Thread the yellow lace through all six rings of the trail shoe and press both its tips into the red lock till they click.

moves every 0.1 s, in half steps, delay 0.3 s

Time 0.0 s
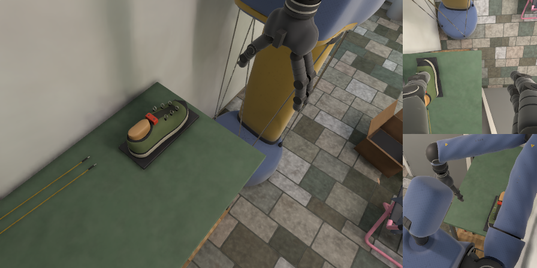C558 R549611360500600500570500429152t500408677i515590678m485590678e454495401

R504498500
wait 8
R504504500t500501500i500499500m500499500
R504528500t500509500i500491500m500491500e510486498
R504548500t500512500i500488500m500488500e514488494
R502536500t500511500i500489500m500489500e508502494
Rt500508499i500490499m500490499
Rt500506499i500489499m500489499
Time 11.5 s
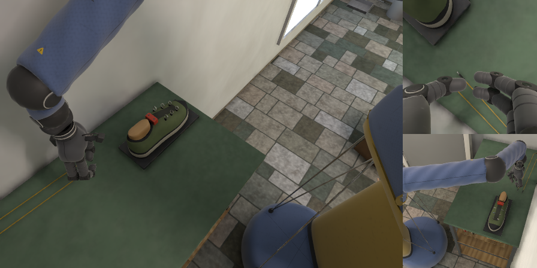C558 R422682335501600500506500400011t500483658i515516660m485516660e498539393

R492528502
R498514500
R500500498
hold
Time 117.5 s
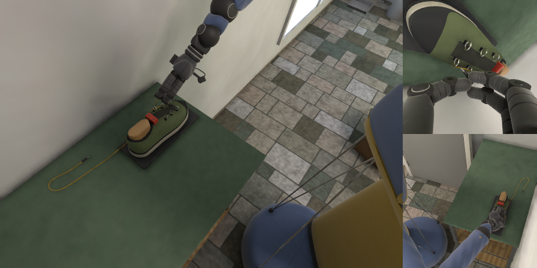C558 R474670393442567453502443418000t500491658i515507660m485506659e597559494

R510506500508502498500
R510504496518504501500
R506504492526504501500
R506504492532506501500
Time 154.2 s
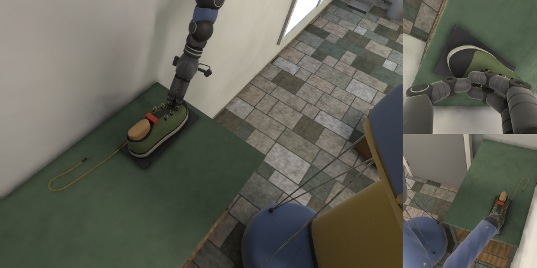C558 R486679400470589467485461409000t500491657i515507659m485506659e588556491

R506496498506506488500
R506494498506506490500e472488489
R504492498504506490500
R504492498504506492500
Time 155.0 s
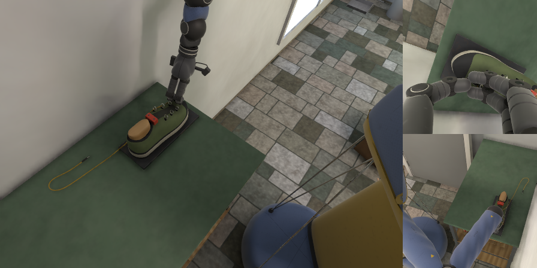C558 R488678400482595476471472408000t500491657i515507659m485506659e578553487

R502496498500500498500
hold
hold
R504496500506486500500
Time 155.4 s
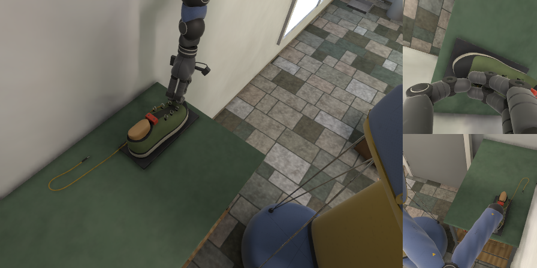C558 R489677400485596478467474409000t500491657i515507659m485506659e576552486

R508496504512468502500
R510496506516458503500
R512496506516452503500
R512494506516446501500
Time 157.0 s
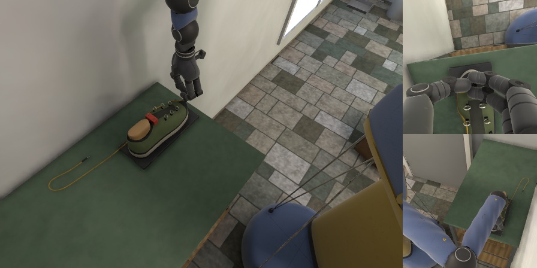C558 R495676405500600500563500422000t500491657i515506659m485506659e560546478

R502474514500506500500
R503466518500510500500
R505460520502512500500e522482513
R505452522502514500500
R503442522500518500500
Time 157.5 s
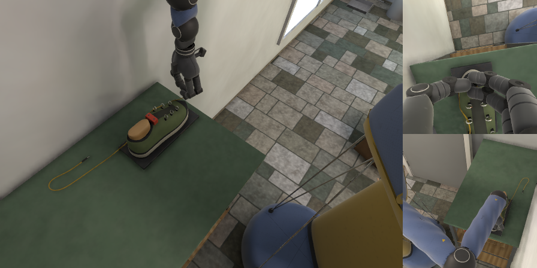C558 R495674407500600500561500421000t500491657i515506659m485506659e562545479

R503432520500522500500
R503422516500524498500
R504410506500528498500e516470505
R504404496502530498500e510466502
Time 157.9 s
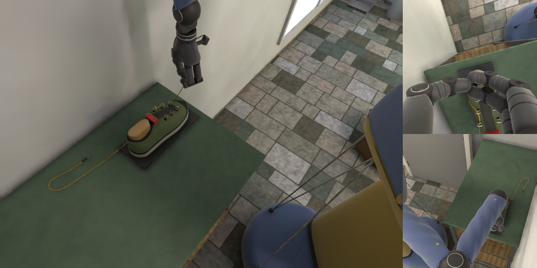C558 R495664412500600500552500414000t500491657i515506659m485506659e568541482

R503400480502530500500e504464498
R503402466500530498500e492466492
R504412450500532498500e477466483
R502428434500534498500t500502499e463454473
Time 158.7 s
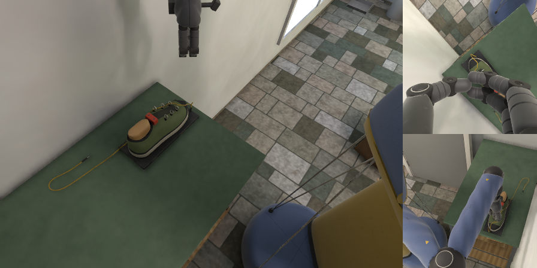C558 R496627405499600500509500400000t500491657i515506659m485506659e569525481

R492500390498530500500t500504498e426474434
R489510392498528500500t500501500i500499500m500499500e428492440
R487526400498526500500t500500501i500500501m500501500e426508436
R485544403498524500500e426524438
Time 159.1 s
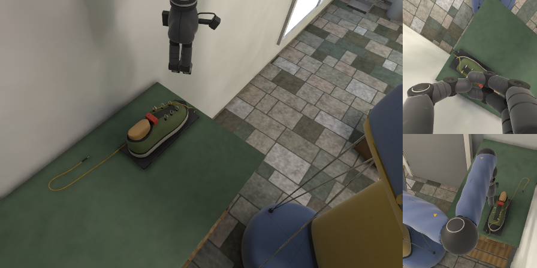C558 R494624382500600501483501401000t500492657i515505659m485505659e552508466

R485560411498522500500e428540438
R483570417498522502500e434546442
R482578427498522502500i500500499m500499500e440554444
R482582435498522502500e447560452
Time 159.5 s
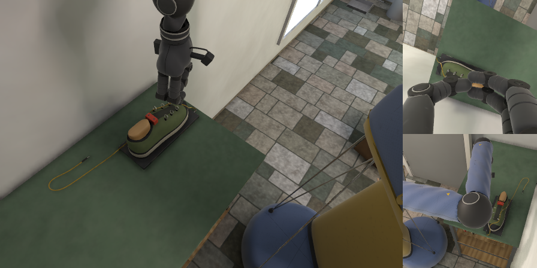C558 R491630360500600501463501407000t500492658i515506660m485506660e534508450

R482588445498520502500e453564454
R485592456498520502500
R491594472498518504500
R498596488498516508500e486574496
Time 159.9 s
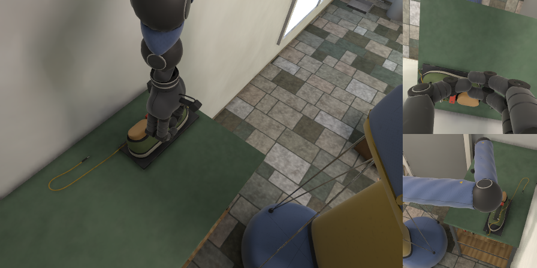C558 R486647344501600501448501415000t500492658i515506660m485506660e520518435

R508594504498514514500e498568510
R515586519497510518500e509572526
R519578529497508518500e521580545
R523574535497508516500
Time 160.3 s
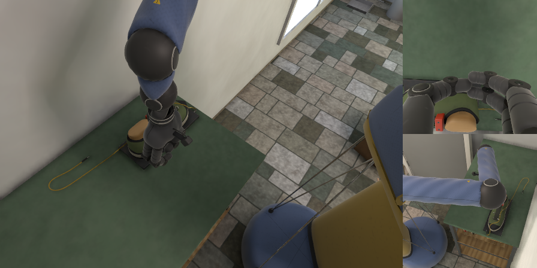C558 R484668337499600500436500423000t500492658i515506660m485506660e513533428

R527560539500508512500
R527542539500506510500
R525532535500504506500
R523526527500502504500
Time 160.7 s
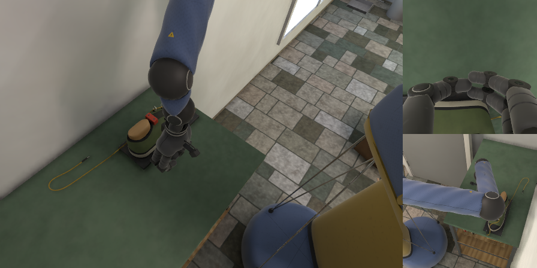C558 R487686343488599500431491428000t500492658i515506660m485506660e515547435

R517522519e515516519
R512520510e510514512
R506516506e508514506
R506514506500502500500e508514506
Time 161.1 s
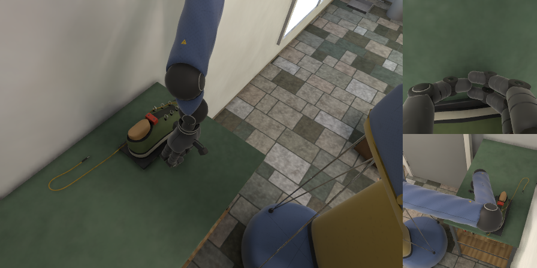C558 R492694350483599500429488430000t500492658i515506660m485506660e520554442

R506506502e506508506
hold
hold
R502498498
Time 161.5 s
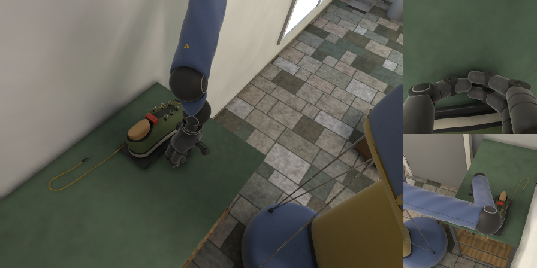C558 R493699352483599500429488431000t500492658i515506660m485506660e522556443

hold
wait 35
R502482498500496500500t500499500i500501500m500501500
R502468498502492500500t500496500i500504500m500504500
R502454500504486498500t500492500i500508500m500509500
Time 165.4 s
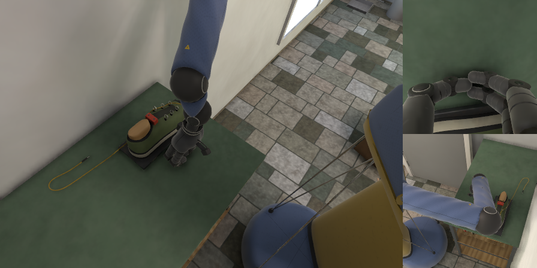C558 R494699352483599500429488431000t500492658i515506660m485506660e522556443

R502448502504476498500t500492500i500509500m500509500e506458508
R505446516506456496500
R513448534508438494500
R520454553510430492500
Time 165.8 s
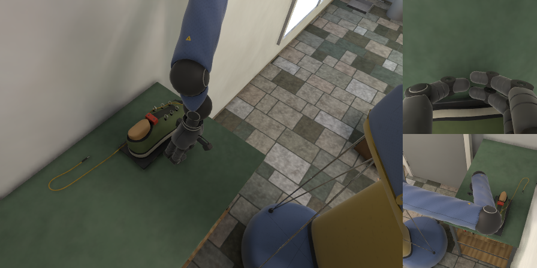C558 R494692353483599500435489425002t500487658i515511659m485511660e522553444

R522460565510428492500e545456547
R518466569508428492500e549458548
R514470570508428492500e551466548
R508472572506428492500e556474552
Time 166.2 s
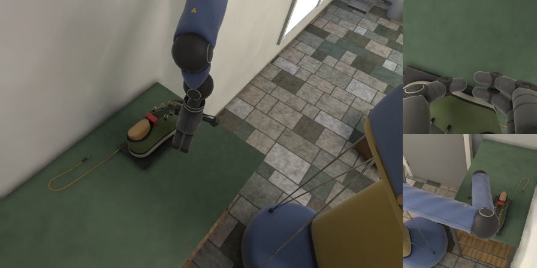C558 R497682362488599499476496403010t500483658i515516660m485516660e528542451

R502476572504428492500
R498482572504432494500e558516550
R494486568504438494500e558540552
R492492562504446494500e543532535
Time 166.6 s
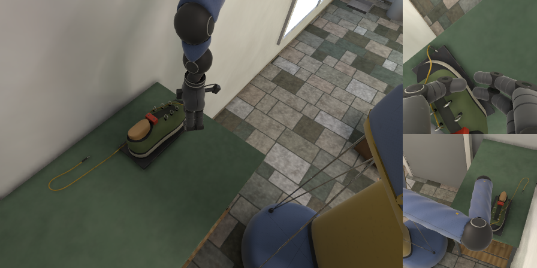C558 R499676378494600498530500405010t500483658i515516660m485516660e539534462

R490494554504454496500
R495496530504472498500
hold
hold
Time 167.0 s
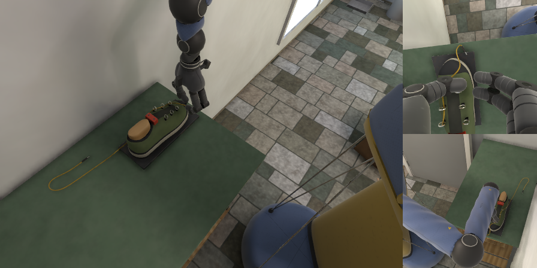C558 R498674393499600499569500427010t500483658i515516660m485516660e551538472

R506498502500466502500
R510500510498428504500e522496515
R514500512498416506500
R514502510498418506500
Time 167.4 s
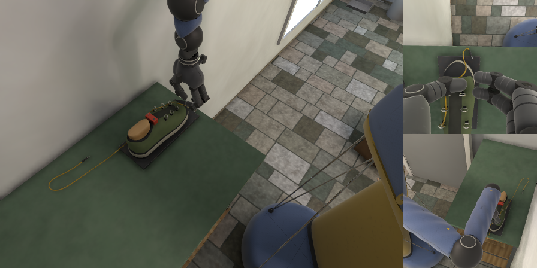C558 R498674395500600500577500436010t500483658i515516660m485516660e553538473

R512502508498418506500
R512502510500416506500
R514504510500416508500e537522523
R514508510500416508500
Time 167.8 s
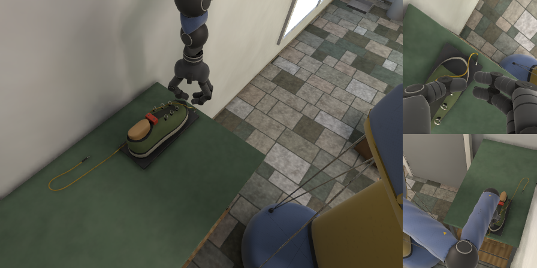C558 R500675398497600497600502493010t500483658i515516660m485516660e558537476

R514510514502416510500
R514510512502416510500
R514512512502416510500e528502515
R512512510502418510500
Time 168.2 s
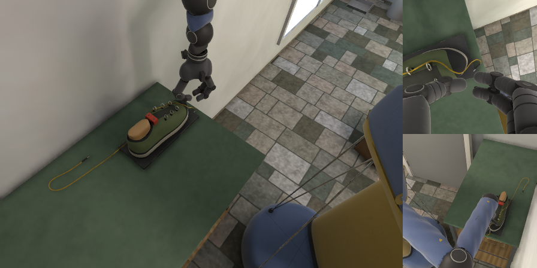C558 R502676401495600494583507555010t500483658i515516660m485516660e564540480

R512516510502416510500
R514520512502416510500
R514522514504416512500e526508513
R514528514504420514500
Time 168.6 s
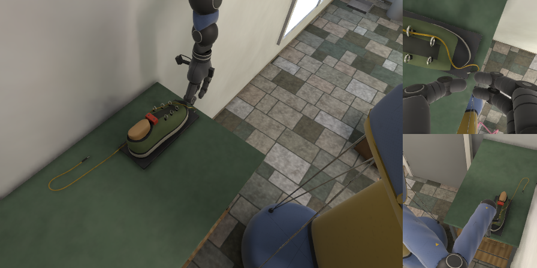C558 R505680404493599491534511593010t500483658i515516660m485516660e570540483

R510530508502430512500e526530513
R508532502502442510500
R504530500502466506500
R500526496500488502500
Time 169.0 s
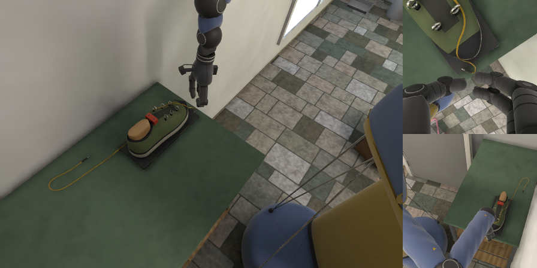C558 R507686407491599488473509596010t500483658i515516660m485516660e575543486

R500524494500496500500e508538502
R500520496500498502500
R502512498
hold
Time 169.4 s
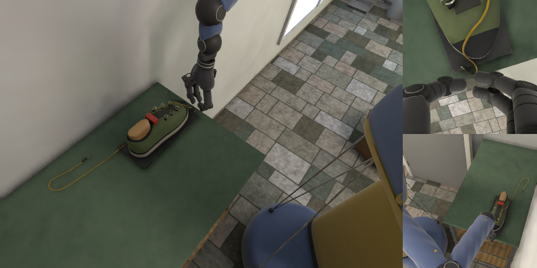C558 R507693407491599487452507587010t500483658i515516660m485516660e575547486

hold
hold
R502502498504498498500t500502500m500499500
R502506498508498496500t500504499i500498499m500497499
R502510496508500496500t500502500i500499500m500499500
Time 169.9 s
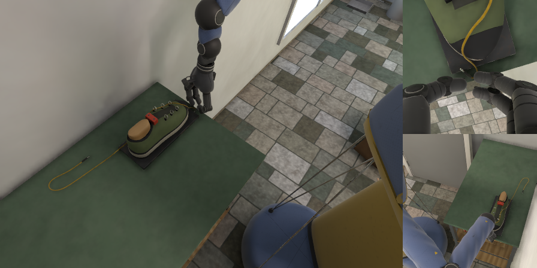C558 R507696407490599486451507587010t500483658i515516660m485516660e576552486

R502510496506500498500t500504499i500497499m500497499
R502508498t500499501i500499501m500500501
R502506498
R502506498
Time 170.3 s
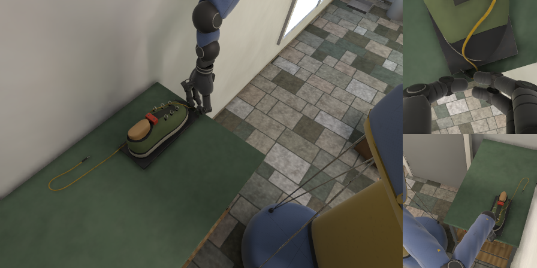C558 R507697406492599490451505587006t500486658i515515659m485514660e572552484

R500506496
Rt500499500
hold
Rt500504501i500497501m500495500
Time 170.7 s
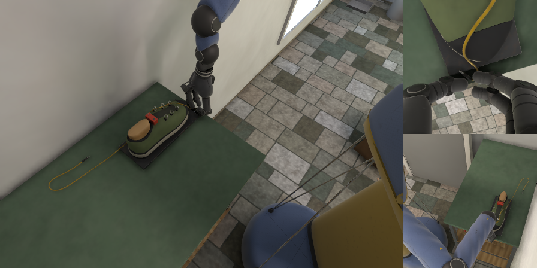C558 R507700407493599492451504587006t500485658i515514660m485514660e570553484

Ri500496501
Rt500504500i500496500m500494499
Rt500504500i500495500m500494499
Rt500504500i500495500m500495500
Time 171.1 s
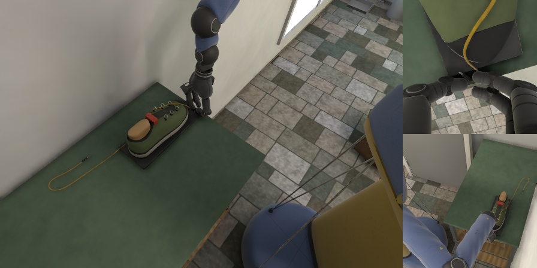C558 R507700406492599492451504587005t500485658i515513660m485513660e570553483

Rm500495500
Rt500501499i500499499m500499499
Rt500504497i500495498m500496498
Rt500503498i500497498m500498498
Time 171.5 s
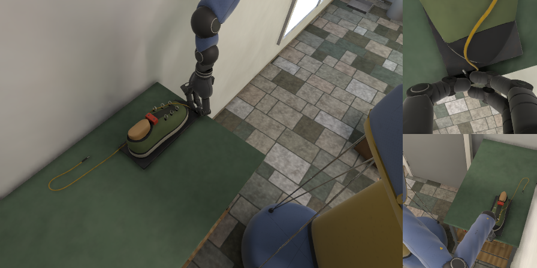C558 R507700406492599492451504587000t500490658i515509660m485506660e570553483

Ri500497499m500498499
hold
hold
R504490498
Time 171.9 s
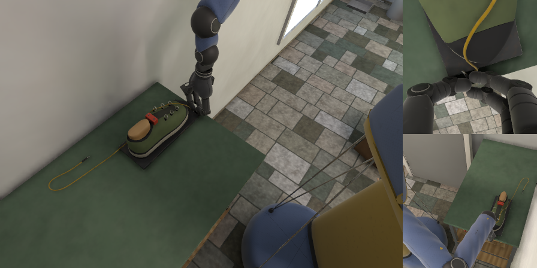C558 R507700406492599492451504587000t500491658i515508660m485504659e570553483

R504482498
R502474498500508498500
R502470498500518498500
R500466498502528500500
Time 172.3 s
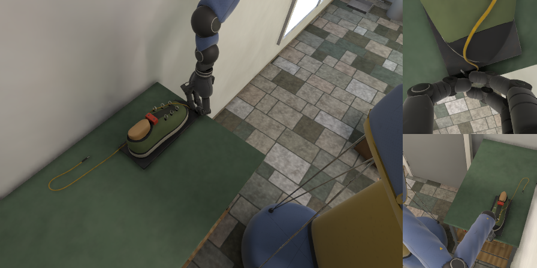C558 R507699406492599492451504587000t500491658i515507660m485504659e570553484

R500464498502536500500
R502460496500542500500e510486506
R504458498500544500500e510484506
R502454496500548500500e508486506
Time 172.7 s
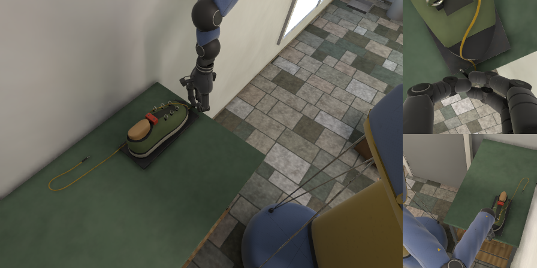C558 R507693406492599493465503594000t500491658i515507660m485504659e572551484

R502454498500548498500
R500470496500530498500
R500488498
R502496498502502500500
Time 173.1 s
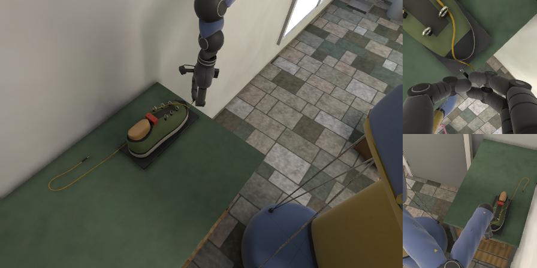C558 R507684406489599496500504600000t500491658i515507660m485504659e574548486

R502498498
hold
hold
hold
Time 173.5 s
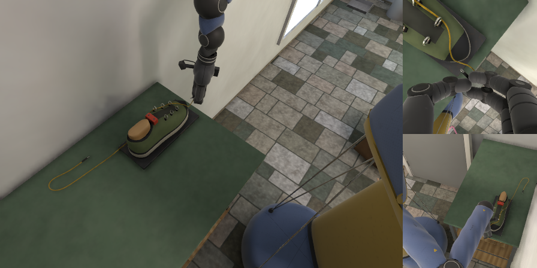C558 R507681406490599498509503599000t500491658i515507660m485504659e574547486

R500482500498534494500
R498468502498568488500
R496464504498580486500
R498466506500580488500
R498470508500580490500
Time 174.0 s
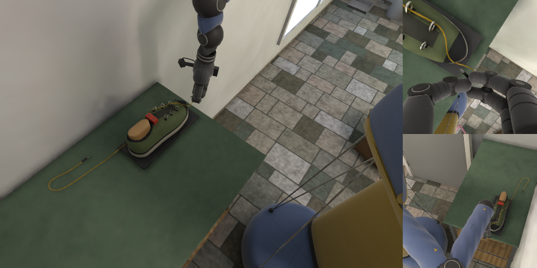C558 R507679407492600498527504596000t500491658i515507660m485504659e573547485

R498476508500580494500e498488498
R496478510500582498500e502486500
R496480510500582498500e508494504
R496482510500580498500
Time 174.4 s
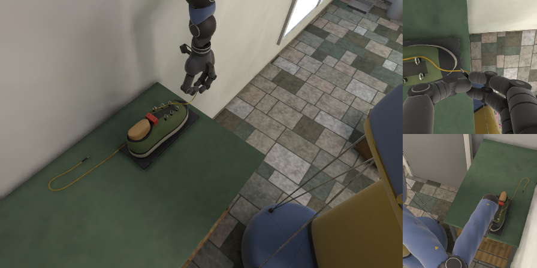C558 R506673409500600500577500563000t500491658i515507660m485504659e571546484

R496482510500580500500
R496482512500580500500
R496482514500580500500e514498506
R495480516500582500500
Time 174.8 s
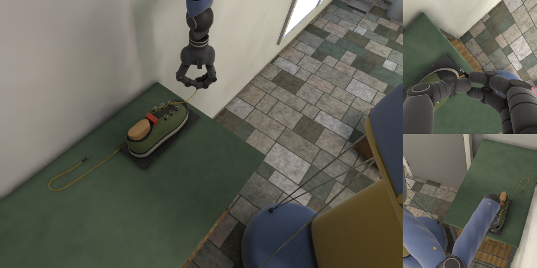C558 R505669411500600500600500506000t500491658i515507660m485504659e572544484

R495478518500582500500
R497478520500580500500
R497478522500580500500
R501480524500580498500e518494507
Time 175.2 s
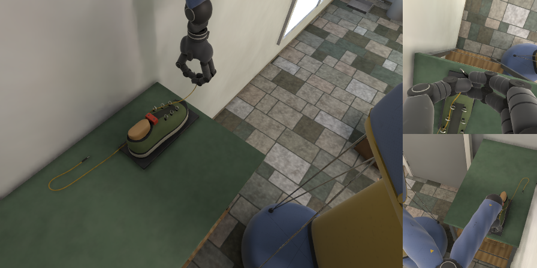C558 R504666415500600500585500447000t500491658i515507660m485504659e575544486

R505480526500574498500
R513474536502552500500
R522470549502530500500
R530470551500520500500
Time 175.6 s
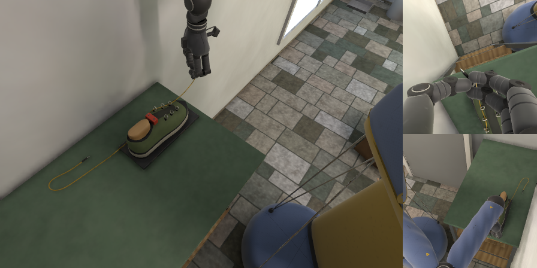C558 R503662420500600499539499408000t500491658i515507660m485504659e579543488

R531468545500518500500
R515460522500518500500
R500448496502520498500e500484500
R485442468502518498500e470464489
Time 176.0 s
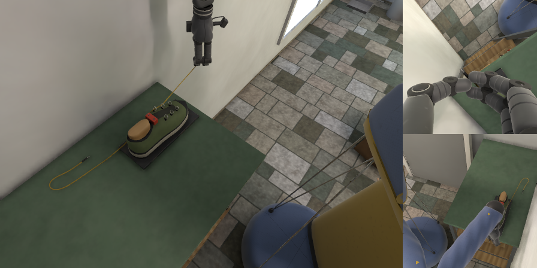C558 R508656431500600500516500401000t500491658i515507660m485504659e590543492

R476442449500516498500e458448485
R470444441500516500500e445446474
R468444435500516500500e441452472
R468448425500514498500e433444466
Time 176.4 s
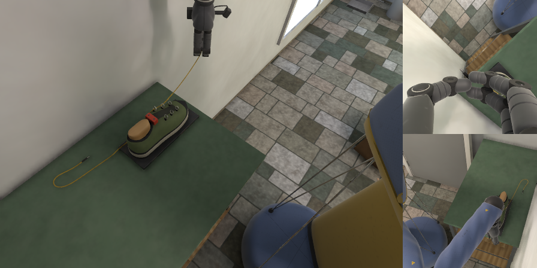C558 R507645429500600500502500400000t500491658i515507660m485504659e591539492

R467450419500514498500e427420454
R467452413500514500500e430426450
R467454407500514500500e432450452
R469466403500516500500e428468450
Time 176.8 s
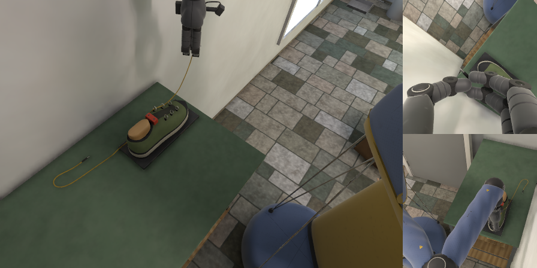C558 R499634414500600500490500400000t500491658i515507660m485504659e578527486

R467478401498516500500e426478446
R469492395498516500500e422486441
R471506393498518500500e420496437
R473518395500518500500e422504437
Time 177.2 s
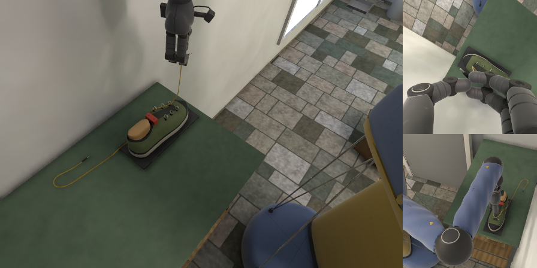C558 R491626394500600501478501402000t500491658i515507660m485504659e561513473

R477524395500518500500e424510436
R479530397498518502500e428516432
R481540399498520502500e432522434
R485552405498518502500e436534438
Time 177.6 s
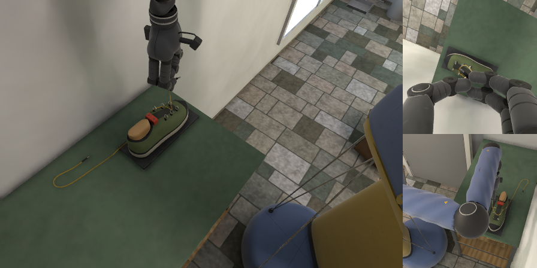C558 R484629371501600501465501406000t500491658i515507660m485504659e542510458

R487560414498516502500e440542438
R490572426498516500500e446550442
R494580438498516500500e455558455
R497586458498516502500e467566469
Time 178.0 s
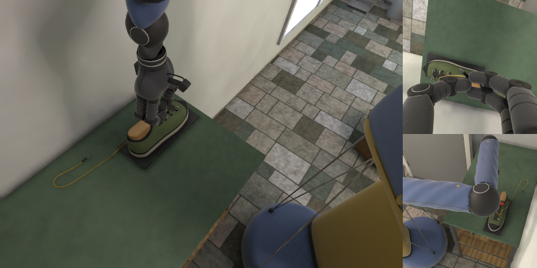C558 R480639350500600501453501412000t500491658i515507660m485504659e526514442

R503592476500516502500
R506588490500516502500e486582498
R508578498498514502500
R508570502498510502500
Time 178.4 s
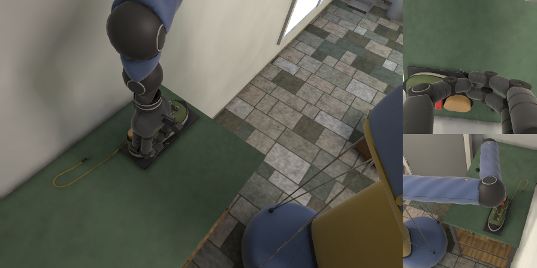C558 R478658339501600501442501419000t500491658i515507660m485504659e514525429

R508558504500508502500
R506534502
hold
hold
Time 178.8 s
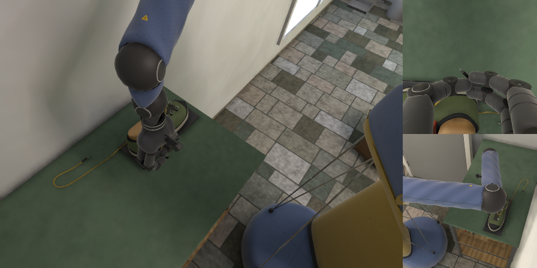C558 R479675338501600500435501424000t500491658i515507660m485504659e512540428

hold
hold
R504514502500504502500
R506532506500506500500e500524506
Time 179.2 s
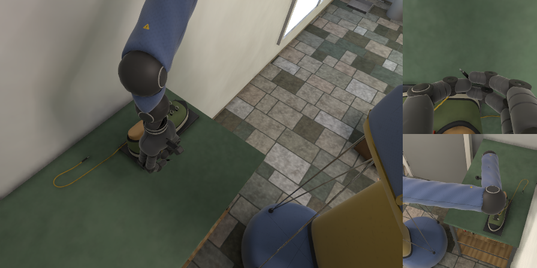C558 R479678338500600500434500425000t500491658i515507660m485504659e512543428

R510540512500506500500e504526508
R512538514500506500500e508528512
R519540521500506500500e511532518
R521538527500504502500e515526524
